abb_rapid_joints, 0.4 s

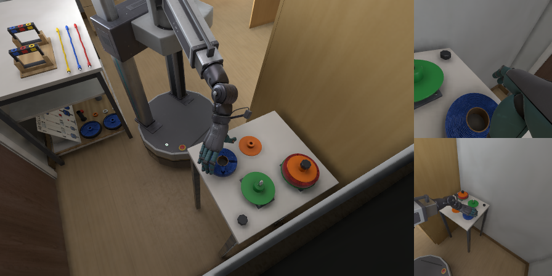R joints 25 76 39 -32 -45 82, 599 -317 831, 34 3 -94, 10 -99 0, 93, tips 15 -37 106, 21 130 99, 4 131 103, -13 131 100, -32 122 80. Torso joints 635. Base. Camera 775 -644 1528, -33 43 -84, 77 64 2
MoveAbsJ [25.2,76.5,39.3,-32.0,-45.4,82.1], vmax, fine, tool0;
g_MoveTo 93.1;
Set_thumb [14.8,-36.5,105.7];
Set_index [21.4,130.2,99.4];
Set_middle [3.7,130.9,103.4];
Set_ring [-12.5,131.5,100.4];
Set_little [-31.7,121.6,80.1];
Set_torso [635.5];
Set_base [0.0,0.0,0.0];

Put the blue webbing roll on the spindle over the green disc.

MoveAbsJ [25.2,74.0,49.1,-33.3,-43.3,84.0], vmax, fine, tool0;
Set_thumb [14.9,-23.9,115.4];
Set_index [21.2,114.3,112.7];
Set_middle [3.9,115.9,116.5];
Set_ring [-12.6,114.8,113.8];
Set_little [-28.7,109.6,92.8];
